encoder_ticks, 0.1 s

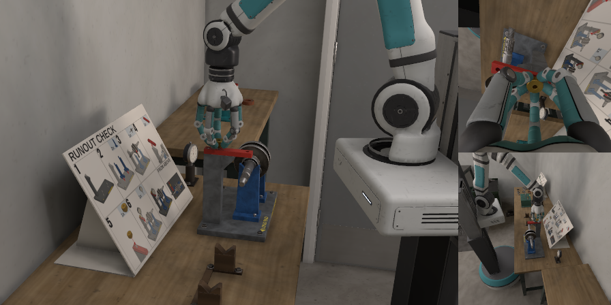R joints 31 8 124 1 48 20, 417 -213 234, 0 1 -100, 63 -78 0, 23, tips 0 -18 146, 18 -5 146, 12 17 146, -12 17 146, -19 -5 146. Torso joints 699. Base. Camera 515 1033 657, -9 -94 -34, -100 9 3
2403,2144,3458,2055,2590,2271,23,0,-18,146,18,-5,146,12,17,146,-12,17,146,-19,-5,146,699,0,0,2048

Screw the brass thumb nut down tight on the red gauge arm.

2402,2147,3453,2052,2595,2558,9,1,-4,138,6,0,140,-4,2,134,0,3,137,0,0,135,699,0,0,2048
